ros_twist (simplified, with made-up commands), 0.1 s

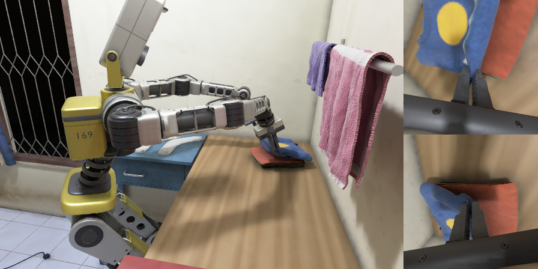R 652 -10 106, 43 1 -90, -90 14 -42, 6. L 673 139 106, 39 -23 -89, -89 14 -42, 7. Base. Camera 14 -921 563, 30 88 -36, 95 -32 1

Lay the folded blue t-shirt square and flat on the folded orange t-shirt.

right_twist: {linear: {x: -0.038, y: 0.004, z: -0.042}, angular: {x: 0.05, y: 0.27, z: 0.00}}
right_gripper: {position: 0.004}
left_twist: {linear: {x: -0.038, y: 0.003, z: -0.043}, angular: {x: 0.04, y: 0.26, z: 0.01}}
left_gripper: {position: 0.005}
cmd_vel: {linear: {x: 0.000, y: 0.000}, angular: {z: 0.00}}
